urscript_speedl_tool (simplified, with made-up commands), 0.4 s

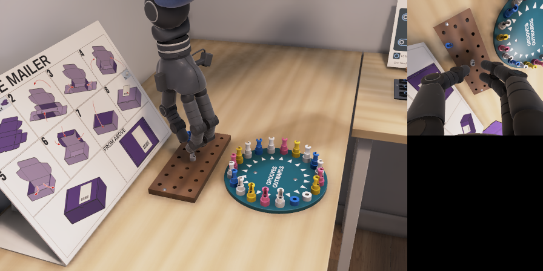R -52 464 738, 8 100 -3, 66 -7 -75, 21, tips 0 -23 176, 15 21 178, -15 21 178. Base. Camera 538, -3 53 85, 100 5 0

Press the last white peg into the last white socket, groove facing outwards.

speedl(in_tool([-0.007, -0.012, 0.030, 0.01, 0.00, -0.02]), a=5)
rq_move(219)
set_thumb([0.000, 0.000, 0.000])
set_index([0.000, 0.000, 0.000])
set_middle([0.000, 0.000, 0.000])
set_base([0.000, 0.000, 0.000])
